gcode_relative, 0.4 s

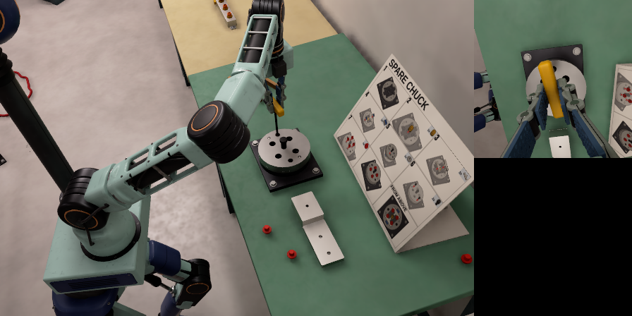R 477 310 185, 0 1 -100, 93 36 1, 17. Base. Camera 416 -611 1015, -5 66 -75, 99 -6 -12

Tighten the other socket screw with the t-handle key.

G91 G1 X2.8 Y-0.1 Z-0.1 A-0.3 B-0.8 C46.1 S0.0
